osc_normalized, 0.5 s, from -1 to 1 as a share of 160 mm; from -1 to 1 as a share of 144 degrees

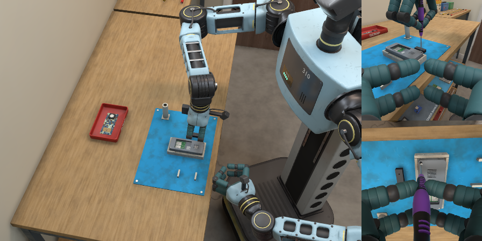R 413 -40 82, 2 -1 -100, 50 86 0, 3, tips 18 -10 107, 19 9 108, -19 5 109, -19 -4 109. L 379 108 76, 11 -99 -12, -99 -11 0, 3, tips 19 10 109, 19 -10 109, -19 -10 109, -19 10 109. Base. Camera 707 680 1135, -19 -59 -79, -95 31 0

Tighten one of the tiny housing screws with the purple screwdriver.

[0.004, 0.007, -0.007, 0.000, 0.000, 0.000, 1.00, 0.000, 0.000, 0.000, 0.000, 0.000, 0.000, 0.000, 0.000, 0.000, 0.000, 0.000, 0.000, 0.000, 0.000, 0.000, 0.000, 0.000, 0.000, 0.94, 0.000, 0.000, 0.000, 0.000, 0.000, 0.000, 0.000, 0.000, 0.000, 0.000, 0.000, 0.000, 0.000, 0.000, 0.000]
